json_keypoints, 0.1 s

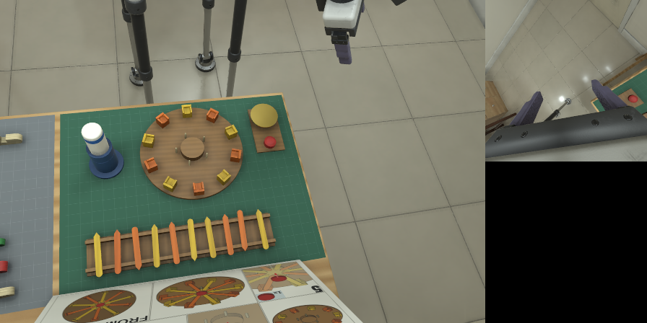R 600 147 206, 2 47 -88, 79 -55 -27, 94. Camera 980 -266 694, -36 25 -90, 35 93 12
{"arm": {"points": [597.5, 91.1, 311.7, 554.8, 178.6, 221.2, 645.2, 116.0, 190.2]}}

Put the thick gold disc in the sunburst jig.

{"arm": {"points": [585.6, 55.7, 297.7, 565.2, 141.8, 204.1, 639.2, 87.1, 184.8]}}
